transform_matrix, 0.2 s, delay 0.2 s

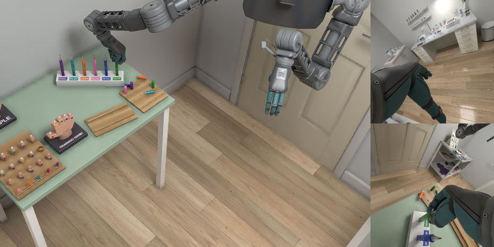R 140 -685 889, -2 -11 -99, 13 99 -11, 6, tips 11 36 124, 23 57 125, 6 58 125, -10 42 56. L 459 -3 1137, 0 0 -100, -100 0 0, 96, tips 15 12 123, 21 -106 124, 4 -106 125, -13 -107 122. Base. Camera 1638 -170 2301, -65 -7 -76, -19 98 7
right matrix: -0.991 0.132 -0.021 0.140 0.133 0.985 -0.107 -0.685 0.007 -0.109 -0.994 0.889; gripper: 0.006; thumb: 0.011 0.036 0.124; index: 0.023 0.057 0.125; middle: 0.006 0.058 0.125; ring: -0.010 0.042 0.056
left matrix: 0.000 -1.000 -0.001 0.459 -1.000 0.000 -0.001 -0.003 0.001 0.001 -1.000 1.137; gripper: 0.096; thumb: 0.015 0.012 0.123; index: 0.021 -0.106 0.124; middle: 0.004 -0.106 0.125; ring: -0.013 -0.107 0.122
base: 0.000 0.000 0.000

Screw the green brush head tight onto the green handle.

right matrix: -0.991 0.135 -0.016 0.140 0.136 0.984 -0.113 -0.685 0.000 -0.114 -0.993 0.889; gripper: 0.000; thumb: 0.017 0.041 0.123; index: 0.023 0.054 0.124; middle: 0.006 0.055 0.124; ring: -0.011 0.043 0.056
left matrix: 0.000 -1.000 -0.001 0.459 -1.000 0.000 0.000 -0.003 0.000 0.001 -1.000 1.137
